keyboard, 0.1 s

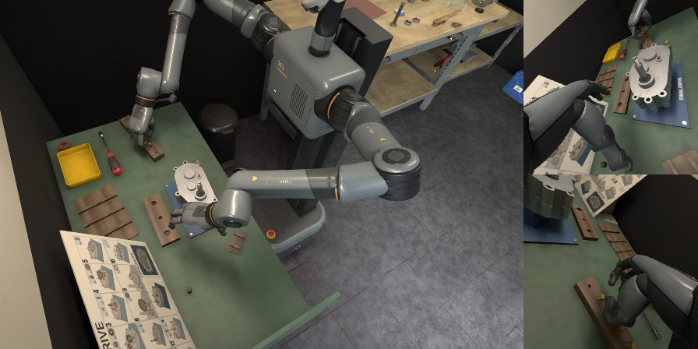R -331 920 763, 0 100 0, -36 0 -93, 10, tips 17 28 107, 26 65 109, 6 44 75, -13 40 66. L -90 828 390, 0 100 1, 95 0 -32, 96, tips 17 22 117, 30 -115 118, 6 -116 119, -19 -116 116. Base. Camera 1807, 8 82 57, 99 -10 0

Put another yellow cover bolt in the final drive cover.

R> f3
